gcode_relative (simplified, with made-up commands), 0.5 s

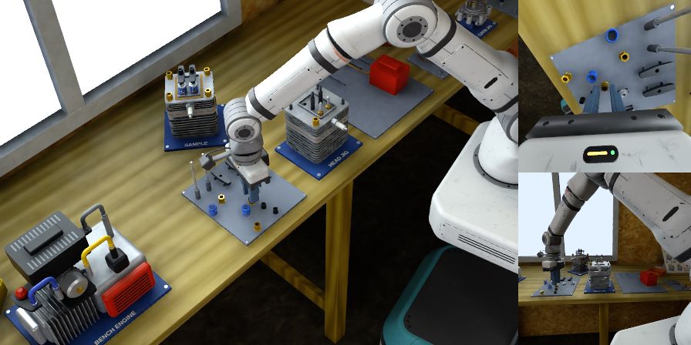R 505 390 33, 0 0 -100, 89 -45 0, 19. Base. Camera -150 1203 1247, 41 -53 -74, -83 -56 -6

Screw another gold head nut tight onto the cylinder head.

G91 G1 X0.2 Y0.2 Z-11.3
